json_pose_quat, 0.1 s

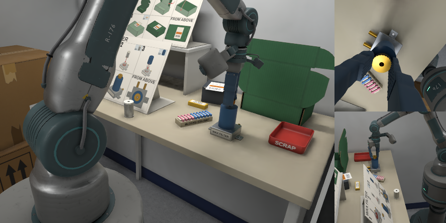R 548 -112 128, -1 0 -100, -98 -22 0, 32. Camera -201 -416 432, 74 54 -41, 60 -80 3
{"arm": {"position": [0.548, -0.112, 0.128], "rotation": [0.000, -0.781, 0.625, 0.004], "gripper": 0.032}}

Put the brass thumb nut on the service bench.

{"arm": {"position": [0.552, -0.119, 0.128], "rotation": [-0.002, -0.919, 0.394, 0.004], "gripper": 0.028}}
